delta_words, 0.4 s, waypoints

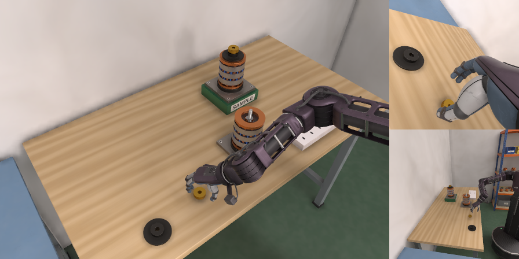R 17 780 503, -9 100 2, -90 -9 42, 55, tips 12 5 104, 20 73 105, 5 73 105, -8 34 55, -18 33 50. Base. Camera 891, 0 72 69, 100 0 0

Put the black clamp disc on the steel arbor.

R left 69 down 31 near 74 ccw 4 tipright 4 close 1t500500500i500500500m500500500l500500500 B502500500
